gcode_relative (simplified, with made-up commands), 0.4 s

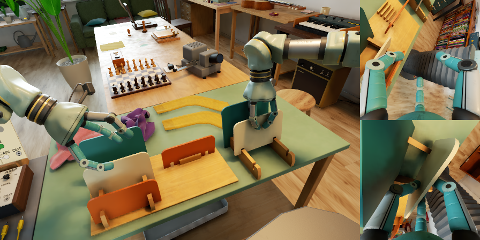R 497 -356 117, -21 7 -97, -95 21 22, 10, tips 0 -6 146, 17 9 148, -9 10 146. L 524 84 242, -37 -64 -67, -34 -58 74, 76, tips 0 46 147, 40 -23 147, -40 -23 147. Base. Camera 137 108 574, 71 -35 -61, -50 -87 -8

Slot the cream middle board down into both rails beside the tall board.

T1 G91 G1 X-2.9 Y0.1 Z-12.9 A-0.5 B0.0 C-0.3 S8.0
T2 G91 G1 X0.0 Y0.0 Z0.0 A0.0 B0.0 C0.0 S76.6
